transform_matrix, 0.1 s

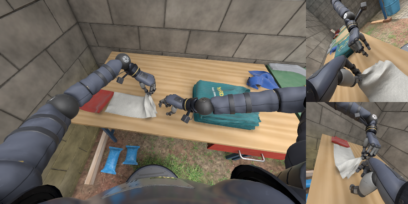R 450 -96 869, 10 36 -93, 73 60 32, 27, tips 15 17 124, 15 75 125, 6 44 73, -10 40 66, -21 39 59. L 553 -24 894, -4 -13 -99, 33 93 -14, 0, tips 17 -38 125, 20 -53 126, 9 -50 127, -12 -47 122, -27 -49 109. Base. Head -5 55. Camera 122 -7 1418, 57 -5 -82, -9 -100 0
right matrix: -0.671 0.735 0.102 0.450 0.712 0.600 0.364 -0.096 0.206 0.316 -0.926 0.869; gripper: 0.027; thumb: 0.015 0.017 0.124; index: 0.015 0.075 0.125; middle: 0.006 0.044 0.073; ring: -0.010 0.040 0.066; little: -0.021 0.039 0.059
left matrix: -0.943 0.329 -0.041 0.553 0.331 0.934 -0.131 -0.024 -0.004 -0.137 -0.991 0.894; gripper: 0.000; thumb: 0.017 -0.038 0.125; index: 0.020 -0.053 0.126; middle: 0.009 -0.050 0.127; ring: -0.012 -0.047 0.122; little: -0.027 -0.049 0.109
base: 0.000 0.000 0.000
head: -0.088 0.960

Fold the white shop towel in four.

right matrix: -0.581 0.813 0.030 0.454 0.775 0.542 0.326 -0.096 0.248 0.213 -0.945 0.870; gripper: 0.024; thumb: 0.015 0.020 0.125; index: 0.015 0.073 0.126; middle: 0.006 0.043 0.075
left matrix: -0.944 0.329 -0.041 0.553 0.331 0.934 -0.131 -0.024 -0.004 -0.138 -0.990 0.894; thumb: 0.019 -0.074 0.107; index: 0.019 -0.031 0.117; middle: 0.005 -0.037 0.120; little: -0.028 -0.049 0.109
head: -0.085 0.960
